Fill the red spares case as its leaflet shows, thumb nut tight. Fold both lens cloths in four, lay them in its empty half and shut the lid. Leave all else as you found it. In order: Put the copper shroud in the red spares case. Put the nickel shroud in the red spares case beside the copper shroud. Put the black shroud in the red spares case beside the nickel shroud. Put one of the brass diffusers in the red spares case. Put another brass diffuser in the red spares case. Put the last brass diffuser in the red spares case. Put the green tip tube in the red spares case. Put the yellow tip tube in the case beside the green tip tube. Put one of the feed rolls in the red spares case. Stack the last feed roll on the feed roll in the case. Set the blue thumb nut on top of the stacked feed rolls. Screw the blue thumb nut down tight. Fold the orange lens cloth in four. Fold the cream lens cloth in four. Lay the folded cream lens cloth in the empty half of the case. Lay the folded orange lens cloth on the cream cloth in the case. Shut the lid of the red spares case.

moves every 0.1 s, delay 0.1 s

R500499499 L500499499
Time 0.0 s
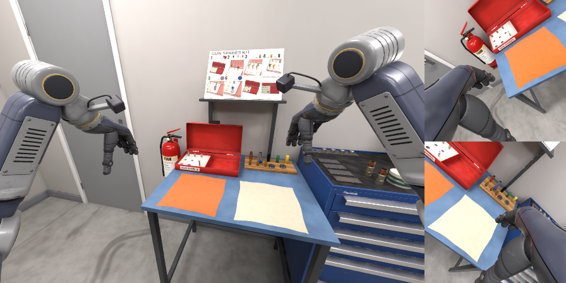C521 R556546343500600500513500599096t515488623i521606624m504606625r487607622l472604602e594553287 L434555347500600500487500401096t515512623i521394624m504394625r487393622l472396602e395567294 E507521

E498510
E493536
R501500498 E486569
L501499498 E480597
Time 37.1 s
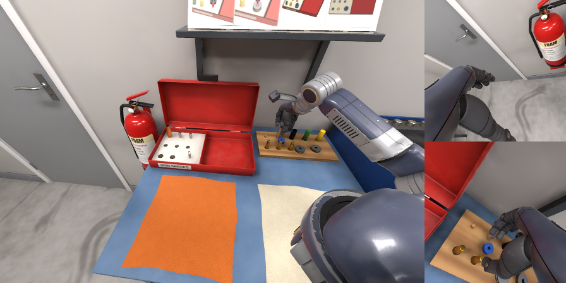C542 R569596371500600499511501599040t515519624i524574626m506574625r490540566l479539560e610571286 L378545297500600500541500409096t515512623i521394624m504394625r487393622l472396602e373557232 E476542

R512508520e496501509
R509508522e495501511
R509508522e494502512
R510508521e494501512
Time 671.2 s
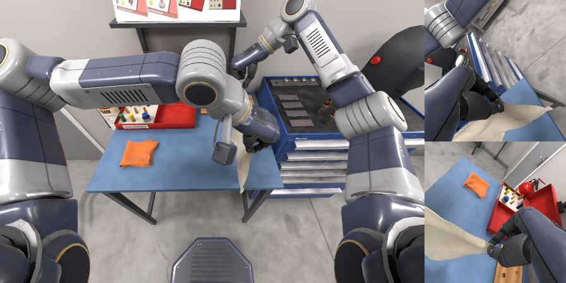C552 R522579365500600500400500506000t513541624i516552626m506545563r490543556l478542551e582560306 L523581302500599517400501498000t515458626i516446626m507455563r490457556l478458551e420536304 E500552

hold
R498499499
L499500498
hold
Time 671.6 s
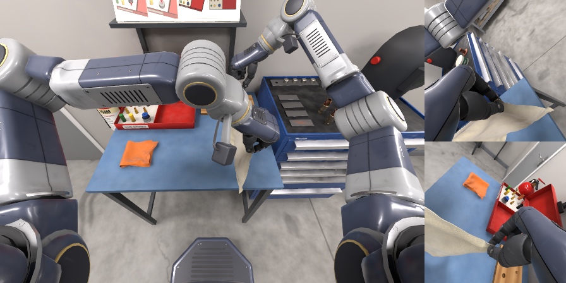C552 R522579365500600500400500506000t513541624i516552626m506545563r490543556l478542551e582560306 L523581302500599517400501498000t515458626i516446626m507455563r490457556l478458551e420536304 E500552

hold
hold
hold
hold
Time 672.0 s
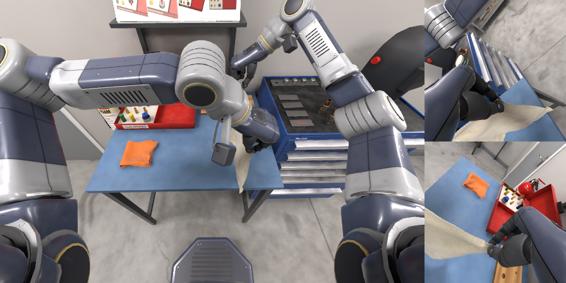C552 R522579365500600500400500506000t513541624i516552626m506545563r490543556l478542551e582560306 L523581302500599517400501498000t515458626i516446626m507455563r490457556l478458551e420536304 E500552

hold
hold
hold
hold
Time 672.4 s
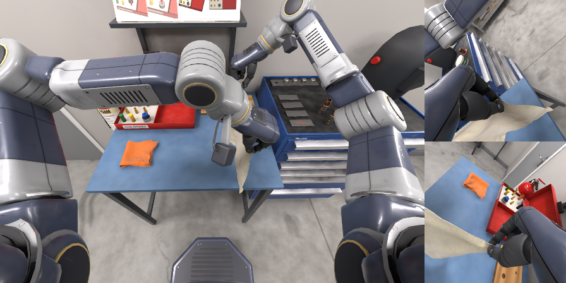C552 R522579365500600500400500506000t513541624i516552626m506545563r490543556l478542551e582560306 L523581302500599517400501498000t515458626i516446626m507455563r490457556l478458551e420537304 E500552

hold
hold
hold
hold
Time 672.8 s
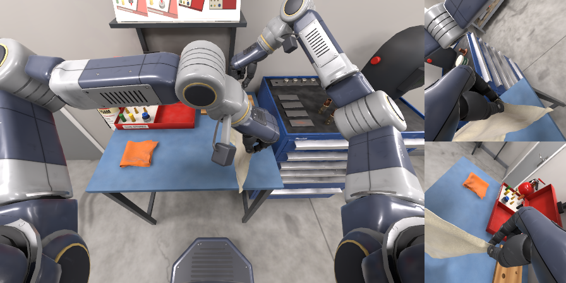C552 R522579365500600500400500506000t513541624i516552626m506545563r490543556l478542551e582560306 L523581302500599517400501498000t515458626i516446626m507455563r490457556l478458551e420537304 E500552

hold
hold
hold
hold
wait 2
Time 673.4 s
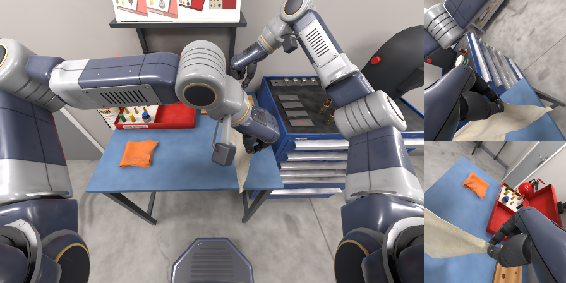C552 R522579365500600500400500506000t513541624i516552626m506545563r490543556l478542551e582560306 L523581302500599517400501498000t515458626i516446626m507455563r490457556l478458551e420537304 E500552

hold
R499501499 L499500499
R498507500 L498506500
R497513501 L497513502
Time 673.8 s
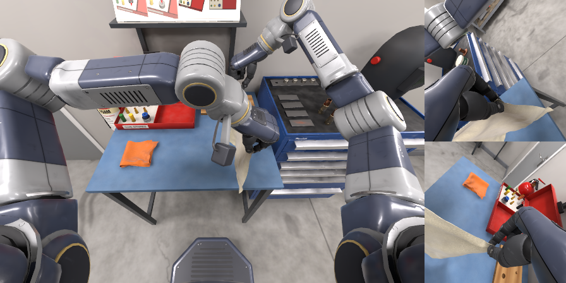C552 R522580365500600500400500506000t513541624i516552626m506545563r490543556l478542551e582560306 L523582302500598517400501498000t515458626i516446626m507455563r490457556l478458551e420537304 E500552

R496516502 L497516503
R496516503e497507501 L496515503
R493514501e497505501 L493513501
R490511499e496505501 L490512499
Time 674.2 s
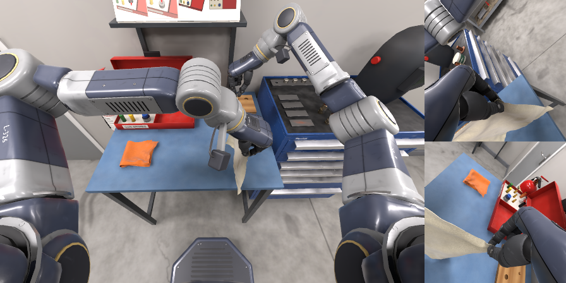C552 R520587366500600500400500506000t513541624i516552626m506545563r490543556l478542551e581563306 L522588303500599517400501498000t515458626i516446626m507455563r490457556l478458551e419540305 E500552

R488510498e494506502 L488511498
R488511498e494506502 L487511498
R487511499e494504502 L488511499
R488511499 L489511499
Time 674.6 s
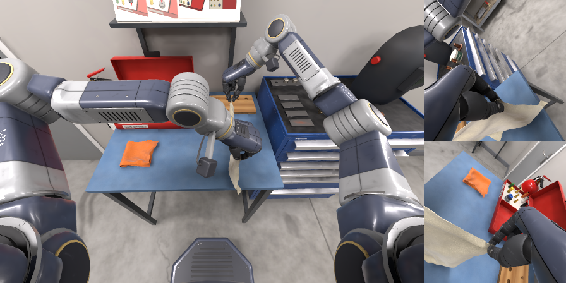C552 R515592366500600500400500506000t513541624i516552626m506545563r490543556l478542551e580566307 L517593303500599517400501498000t515458626i516446626m507455563r490457556l478458551e414543304 E500552

R489511498 L489511499
R489511498 L488510498
R488510498 L488510498e488504494
R487510498 L488511498
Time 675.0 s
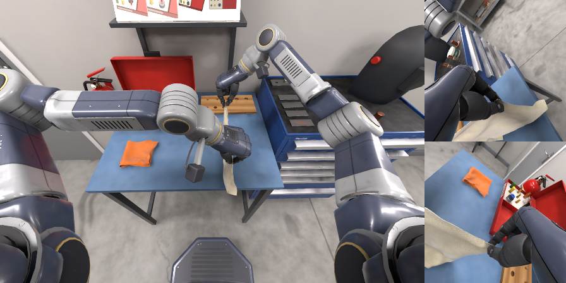C552 R510597366500600500400500506000t513541624i516552626m506545563r490543556l478542551e578568307 L512598303500599517400501498000t515458626i516446626m507455563r490457556l478458551e409547301 E500552

R487511498 L487511499
R488511499 L487511499
R488511499 L488511499
R488511499 L488511499
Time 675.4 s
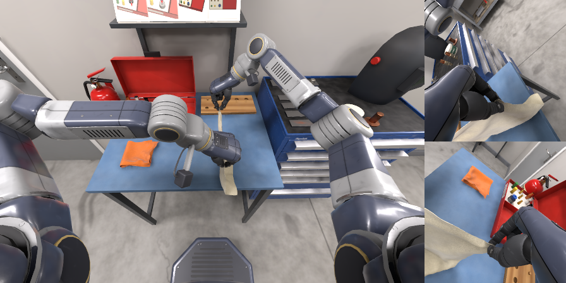C552 R504603366500600500400500506000t513541624i516552626m506545563r490543556l478542551e574571308 L506604303500598517400501498000t515458626i516446626m507455563r490457556l478458551e402550298 E500552

R488510498 L488511498
R488510498 L488511498
R488511498 L488511498
R487511498 L488511499
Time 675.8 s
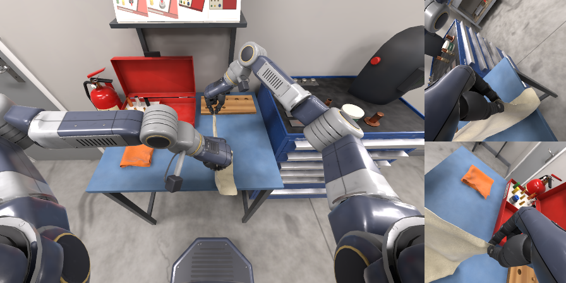C552 R499607366500600500400500506000t513541624i516552626m506545563r490543556l478542551e572573309 L501609303501599517400501498000t515458626i516446626m507455563r490457556l478458551e398553295 E500552

R487510499 L488511499e491505491
R488510499 L488510499e490502490
R488511498 L487511498e490505489
R488511498 L487511498
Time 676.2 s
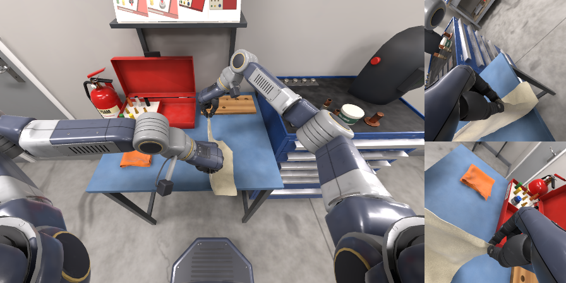C552 R494612366500600500400500506000t513541624i516552626m506545563r490543556l478542551e568575309 L496613303500599517400501498000t515458626i516446626m507455563r490457556l478458551e393555291 E500552

R488510499 L488511499
R488511498 L488511499
R488511499 L488511499
R488511498 L488511498
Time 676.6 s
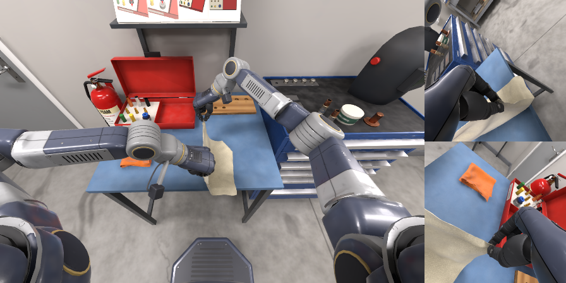C552 R488617366500600500400500506000t513541624i516552626m506545563r490543556l478542551e564578310 L490619303501599517400501498000t515458626i516446626m507455563r490457556l478458551e388559285 E500552

R488510499 L488510498
R487510499 L488511498
R488510498 L488511499
R488511498 L488511499
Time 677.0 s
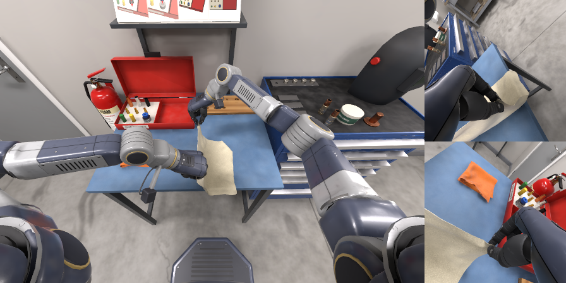C552 R482623366500600500400500506000t513541624i516552626m506545563r490543556l478542551e559580310 L484624303500598517400501498000t515458626i516446626m507455563r490457556l478458551e383563278 E500552

R488511499 L488511499
R489510498e490500501 L489510499
R494505499 L493506498
R499501499
